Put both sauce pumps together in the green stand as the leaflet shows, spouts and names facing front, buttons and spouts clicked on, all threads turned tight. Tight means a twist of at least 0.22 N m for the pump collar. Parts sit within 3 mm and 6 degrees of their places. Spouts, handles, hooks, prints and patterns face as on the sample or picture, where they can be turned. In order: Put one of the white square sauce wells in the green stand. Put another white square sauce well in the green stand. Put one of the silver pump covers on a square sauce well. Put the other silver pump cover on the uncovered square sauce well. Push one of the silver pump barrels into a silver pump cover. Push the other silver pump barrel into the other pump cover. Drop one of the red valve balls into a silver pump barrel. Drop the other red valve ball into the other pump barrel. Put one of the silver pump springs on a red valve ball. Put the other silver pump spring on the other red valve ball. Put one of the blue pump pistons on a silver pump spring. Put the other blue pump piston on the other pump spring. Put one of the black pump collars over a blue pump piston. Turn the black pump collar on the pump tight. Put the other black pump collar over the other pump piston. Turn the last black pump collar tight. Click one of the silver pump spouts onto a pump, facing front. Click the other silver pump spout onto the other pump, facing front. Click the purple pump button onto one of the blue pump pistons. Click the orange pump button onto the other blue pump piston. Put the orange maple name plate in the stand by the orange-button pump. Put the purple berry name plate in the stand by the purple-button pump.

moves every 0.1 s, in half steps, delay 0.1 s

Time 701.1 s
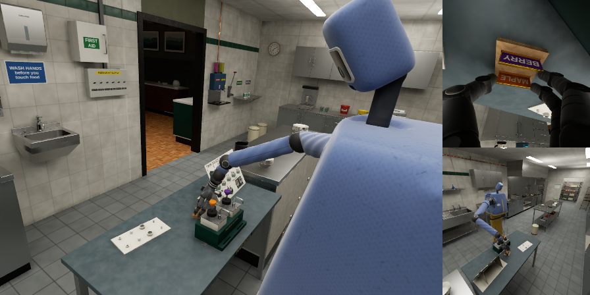C520 R481720573458591499502500400073t500450677i515552678m485540679e610589544

Rt500509499m500478496
Rt500513499
Rt500518498
Rt500522497
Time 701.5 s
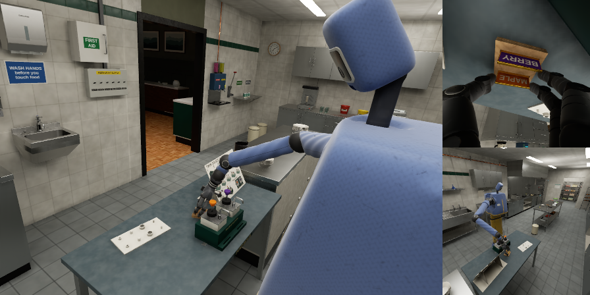C520 R481720573458591499502500400073t500449677i515552678m485537679e610589544

Rt500525495
hold
hold
hold
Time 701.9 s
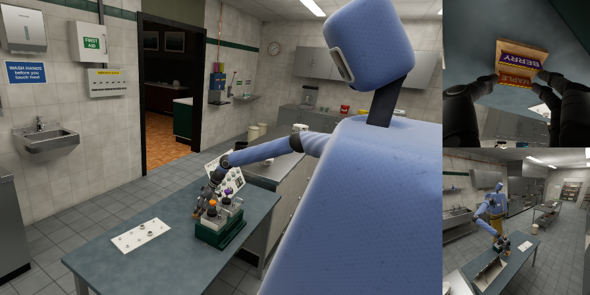C520 R481720573458591499501500400070t500454676i515552678m485541680e610589544

hold
R501480496
R500462497
R501436499e507470507
R503418497e512460508
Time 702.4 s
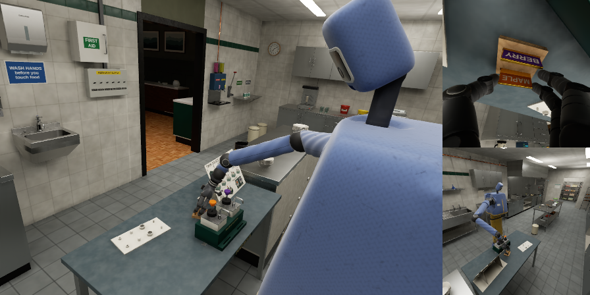C520 R481716573457590499502500400069t500455676i515552678m485542680e611587544

R501398499e513452509
R498386496
R499380499
R500380497
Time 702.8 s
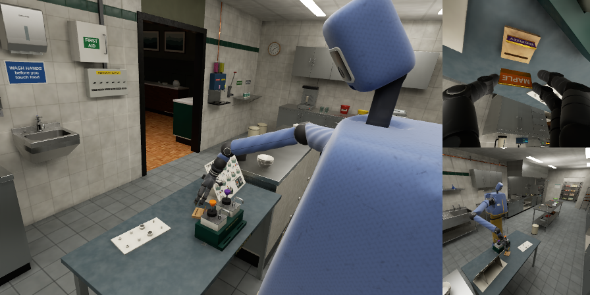C520 R481697573457590500501500400069t500455676i515552678m485543680e616577546

R500380497
R499380499e507450504
R500380497e504448504
R504382493e509448502
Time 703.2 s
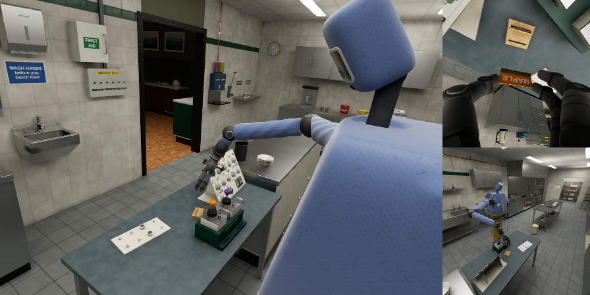C520 R481673573457590500501500400069t500455676i515552678m485543680e620567546

R519386485499502499500
R537396477499504499500
R566432463500506500500
R588466453500510500500
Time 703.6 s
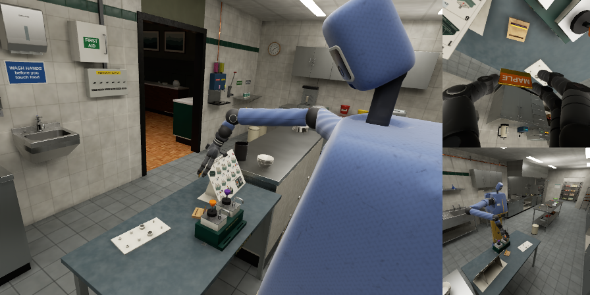C520 R485649571457591500500500400069t500455676i515552678m485543680e627557546

R601500445499510499500
R599520444499510499500e597510479
R598534443499510499500e596510477
R593534441499510499500
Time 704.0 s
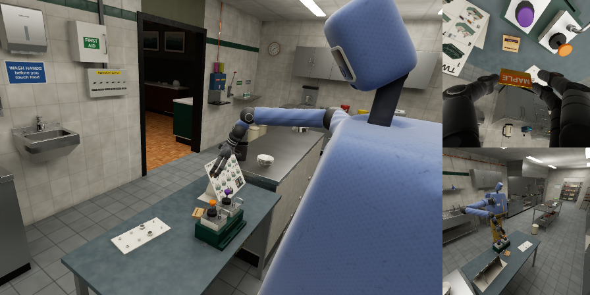C520 R505647561458590504492501400069t500455676i515552678m485543680e648557542

R593534436499510499500
R590534430499512499500
R584532425499512501500
R578534419499512501500
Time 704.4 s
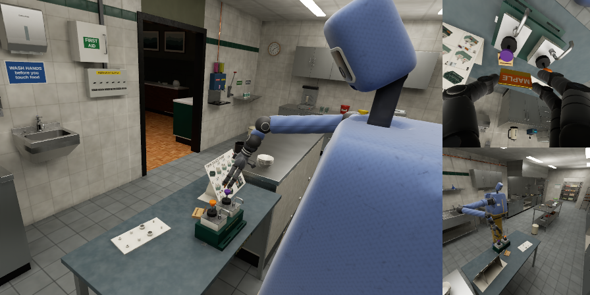C520 R524655548458591507484501401069t500455676i515552678m485543680e667560536

R572536414499512499500
R565534410499510499500e554504470
R557534406499510499500e550502475
R553534402500512500500
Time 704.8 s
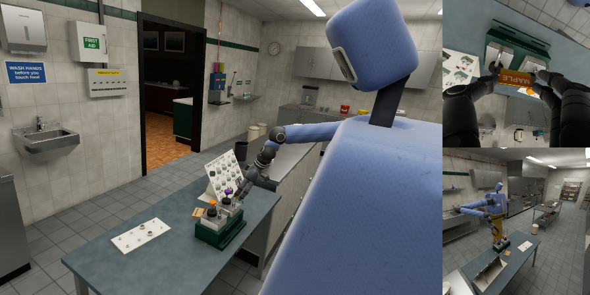C520 R541664529459590511474500403069t500456676i515552678m485543680e682562528

R547540400500512500500
R540546402499510499500
R522562415497510500500
R499580432497510500500
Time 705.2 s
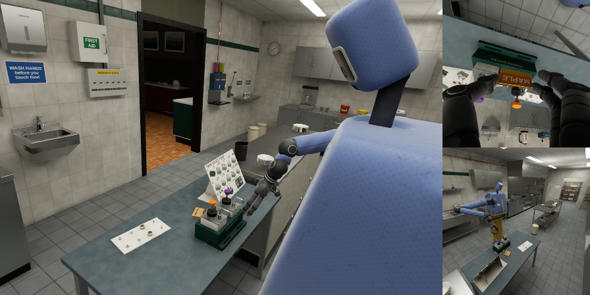C520 R550672511460590514467500406069t500456676i515552678m485543680e685564526

R473592465e442532529
R450594493500502500500e427536534
R436590515
R433586520
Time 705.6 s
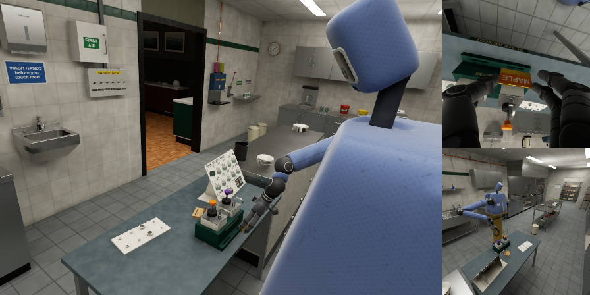C520 R545691503461591515463500407069t500456676i515552678m485543680e672572533

R436580523
R440572522
R453554517
R468536512
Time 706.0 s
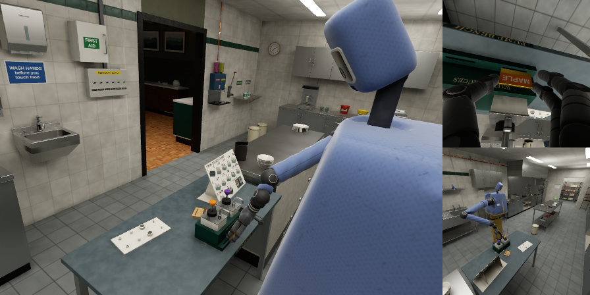C520 R532709508461591515462499407069t500456676i515552678m485543680e656582538

R485516505
hold
hold
hold
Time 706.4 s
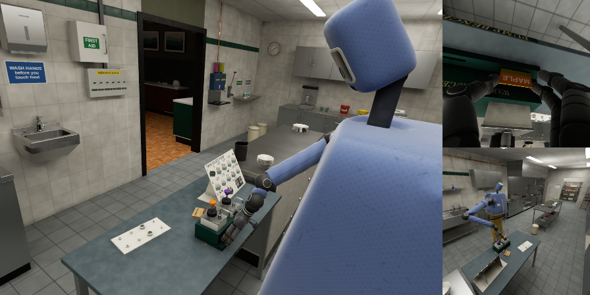C520 R527714510461591515463499407069t500456676i515552678m485543680e652585539

hold
R500498500
R500498503499498501500
R500500503496498502500
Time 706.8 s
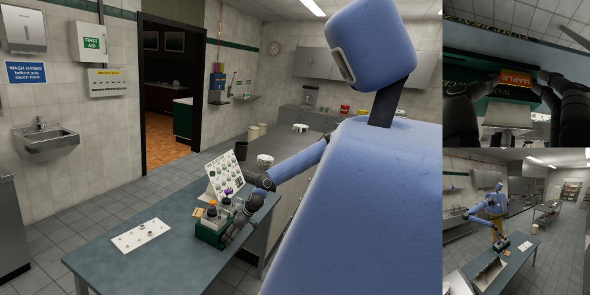C520 R527714510460591515463499407069t500456676i515552678m485543680e652585539

R501502501496498502500
R501506499e503496500
R500508497
R498508496
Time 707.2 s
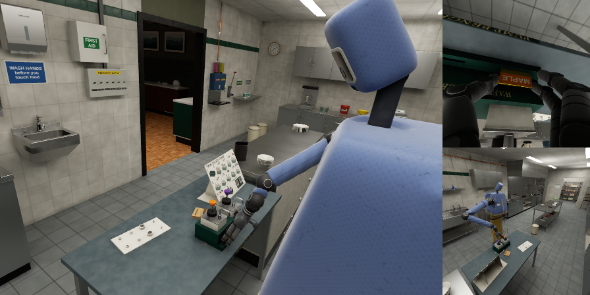C520 R527716511459590513464497407069t500456676i515552678m485543680e653584538

R501508496
R501508499
R501506499
R500504497
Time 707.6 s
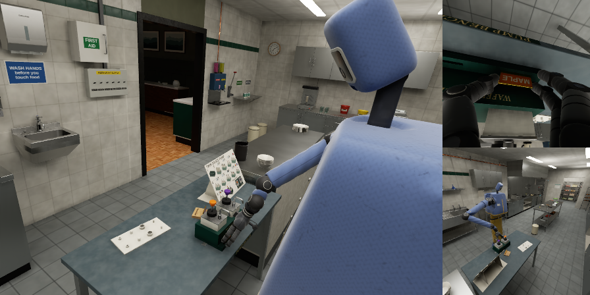C520 R527718511459590513464497407069t500456676i515552678m485543680e652585539

hold
hold
R501496496
hold
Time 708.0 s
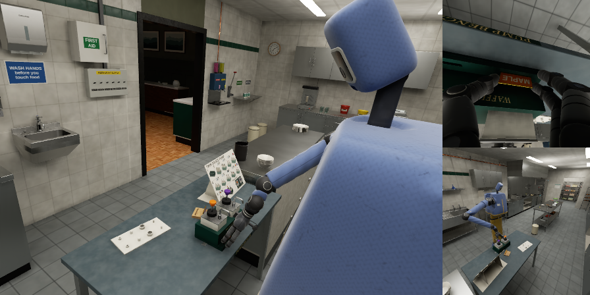C520 R527718511459590513464497407069t500456676i515552678m485543680e652586538

hold
Rt500499500m500487498
Rt500501500m500499500
Rt500499500i500502500m500502500
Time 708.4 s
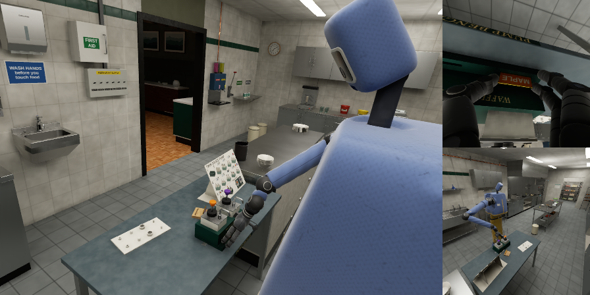C520 R527718511459590513464497407071t500454676i515552678m485542680e652586538

Rt500499500i500503500m500504500
Rt500497500i500505500m500504500
Rt500493500i500507500m500510499
Ri500503500m500509498
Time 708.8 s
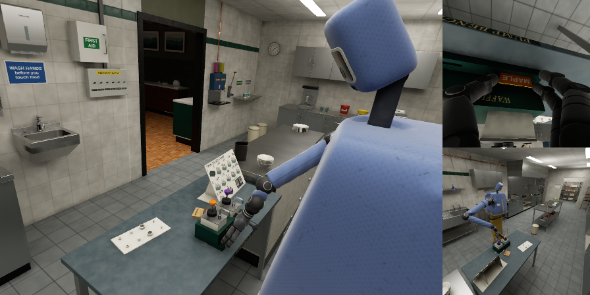C520 R527718511459590513464497407078t500451676i515556678m485547681e652586538

Ri500499500m500505498
Ri500496500
Ri500495500m500499499
hold
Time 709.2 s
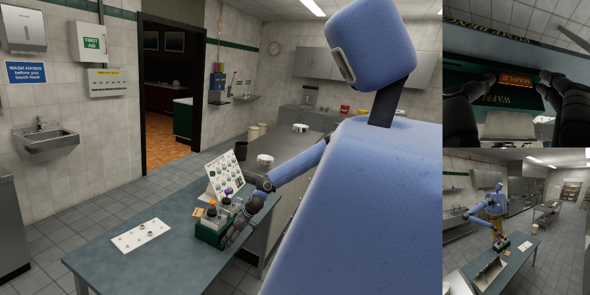C520 R527718511459590513464497407086t500446676i515556678m485554679e652586538

hold
hold
hold
R508480494i500499500m500499500
R522462490
